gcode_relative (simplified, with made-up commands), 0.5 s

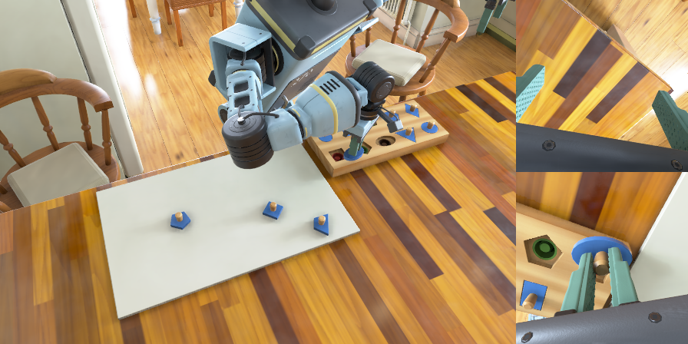R 417 -210 108, -1 0 -100, 15 -99 0, 15. L 463 400 244, 0 0 -100, 0 100 0, 110. Base. Camera 748 -935 853, -46 49 -74, 73 68 0

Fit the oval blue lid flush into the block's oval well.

T1 G91 G1 X11.3 Y114.6 Z-5.7 A-0.2 B-0.1 C-7.6 S8.2
